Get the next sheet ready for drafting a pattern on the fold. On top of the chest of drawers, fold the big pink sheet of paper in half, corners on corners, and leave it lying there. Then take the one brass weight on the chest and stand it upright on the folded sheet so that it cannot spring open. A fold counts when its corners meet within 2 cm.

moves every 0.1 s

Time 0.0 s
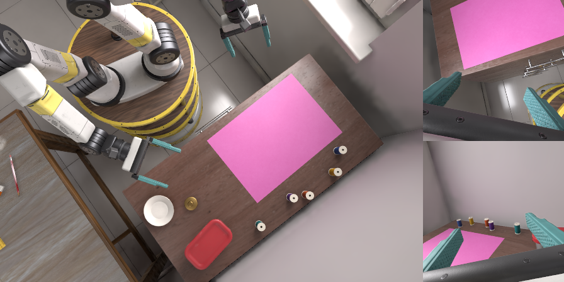C583 R467735257594507467467494406110e370663325 L531731357534590473406531484110e421666365

R500499501500500500496 L500500501500500500497
R503501501500499501500 L504502500500499501500
R508504501500497504488 L510505497501498502492
R516508501500494507500 L519510494502497503500
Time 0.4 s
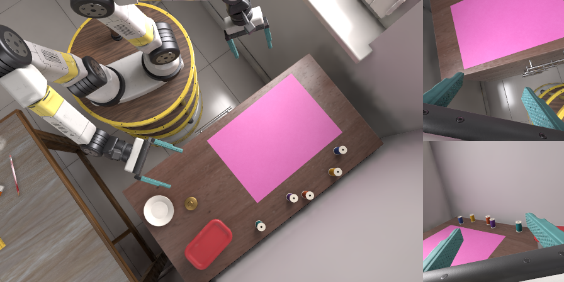C583 R470737257595511470471492405108e371663324 L534733355533591475406529482102e423665365

R523511501500491509479 L527514491503496505494
R528513501499489511500 L533517489503495506500
R530514501499489513490 L536519488503494506493
R529515502500489513500 L538520487504494506500
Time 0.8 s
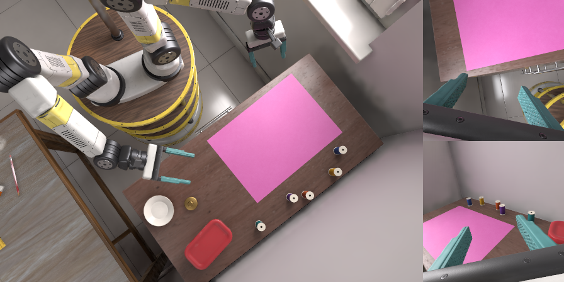C583 R483743257595528486489488401079e376664318 L549741350525595482405520476089e443661367

R529515502500488513491 L538520486504494507494
R529515501500488513500 L538520486504494507500
R529515501500488513491 L538519487504494506494
R528515501499488513500 L538519486503494506500
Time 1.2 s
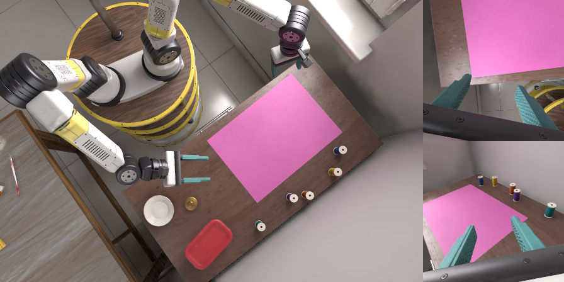C583 R496750257589546503510488401061e385667309 L567750344515598490406511468077e472663379

R528514501499488513489 L537519486503494506493
R528514501500488513500 L537519486504494506500
R527515500500489512485 L537519485504494506489
R526516500500489512500 L536521486504494507500
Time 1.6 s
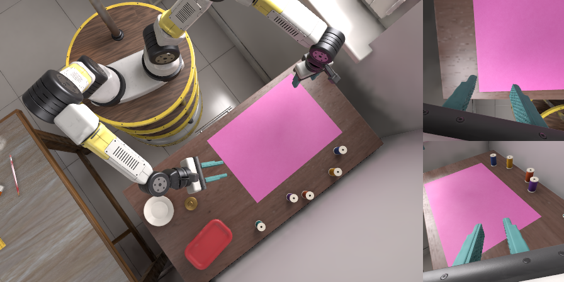C583 R509757257576563518530491405035e399673300 L584759337505600497408503460059e502677385

R526516500500488513495 L535521486504494506500
R525517500499488513500 L533521486503495505500
R523519500499489512500 L529521486503496505500
R518523500500492509500 L523523487502497503500e533539478
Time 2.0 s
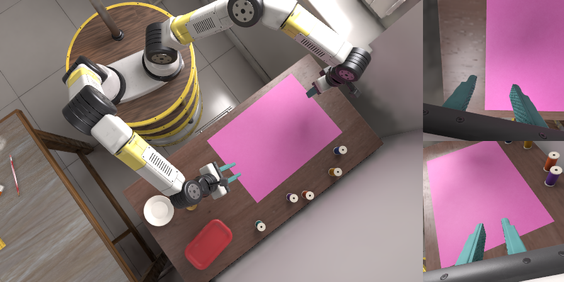C583 R520764257560575528546497411030e418683294 L598768331497600501411498454059e524695376

R514530500500494507500 L516525487501498501500e524532483
R507528501500496504500 L510522490501499500500
R502521501 L506516493
R498511500 L502508496
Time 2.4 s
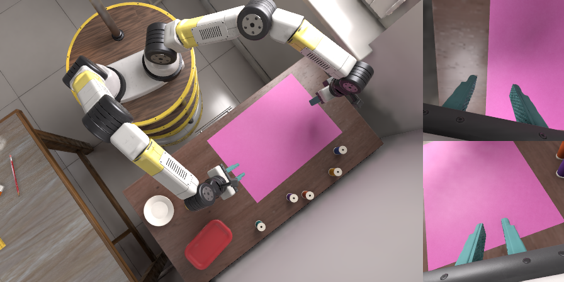C583 R524777257553579532551501414030e426691290 L604779326495600503412497452059e531705370

R498504500
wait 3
L498499501
R498499501
R497498501
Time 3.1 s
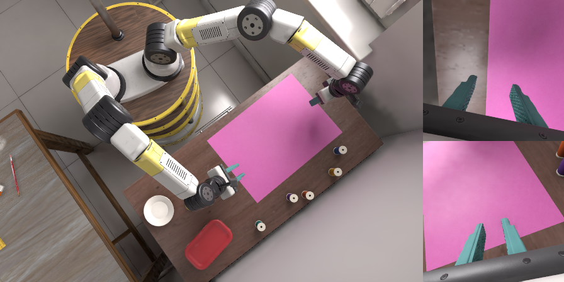C583 R524778256553579532551501414030e426691290 L604779326495600503412497452059e532705370

R497498501
hold
hold
R498508502499500500470 L498508501
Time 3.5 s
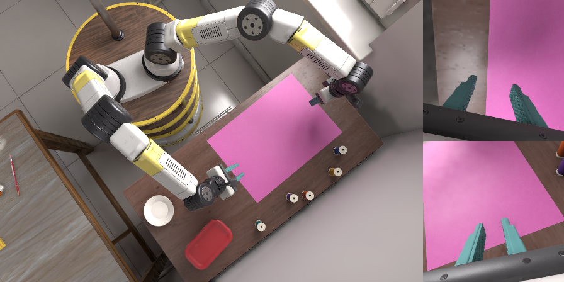C583 R524777256553579532551501414030e426691290 L604779326495600503412497452059e532705370

R498517502 L497517501
R499521502 L497521501
R499522502 L497521500
R499519502 L497519500
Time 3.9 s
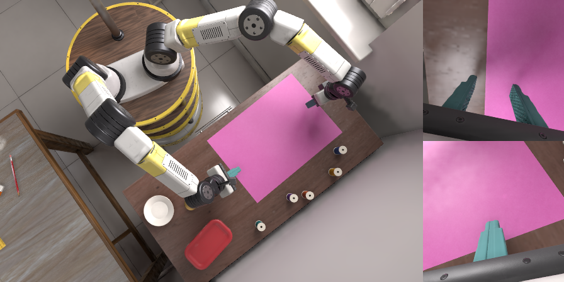C583 R524788257553579531551500414000e428693288 L603789326495600503412497452059e532706371

R498515502 L498515501
R498512501 L498512501e505508502
R498510500 L498510501
R498506500 L498506500
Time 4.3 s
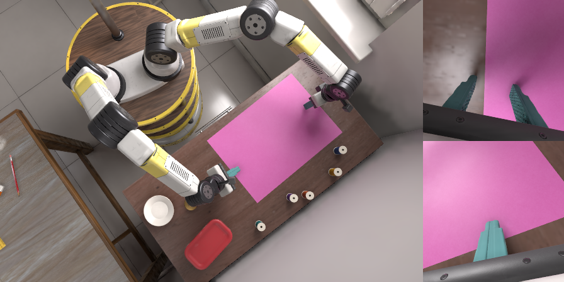C583 R523793257553579531551500414000e429695286 L603794326495600503412497452059e534708372

hold
L499502501
hold
L498502500
L495501498
R499501500 L492501496
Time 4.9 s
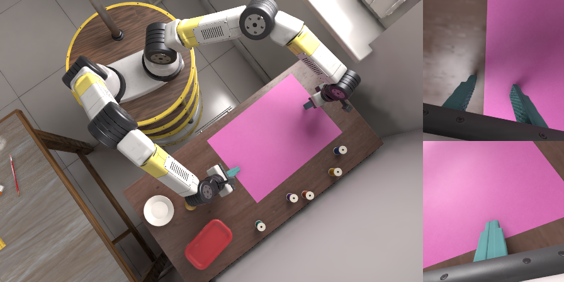C583 R523793257553579531551500414000e429696286 L603794326496600503412498452060e533708372

L490500495
L491500495
L493500496
L494500497
